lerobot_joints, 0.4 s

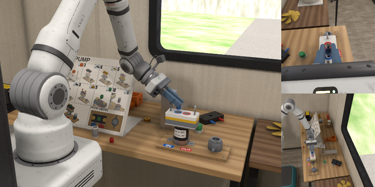R joints 4 34 122 -80 56 -29, 507 -212 167, 3 -82 -57, -100 -4 1, 14. Torso joints 597. Base. Camera -508 -542 566, 85 40 -33, 43 -90 1
{"j1.pos": 3.6, "j2.pos": 34.1, "j3.pos": 122.1, "j4.pos": -79.7, "j5.pos": 56.4, "j6.pos": -29.1, "grip.pos": 13, "t1.pos": 596.6, "forward.pos": 0.0, "left.pos": 0.0, "turn_left.pos": 0.0}

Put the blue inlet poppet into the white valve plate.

{"j1.pos": 3.7, "j2.pos": 34.5, "j3.pos": 122.0, "j4.pos": -79.8, "j5.pos": 56.2, "j6.pos": -28.8, "grip.pos": 6, "t1.pos": 596.6, "forward.pos": -0.2, "left.pos": 0.0, "turn_left.pos": 0.0}
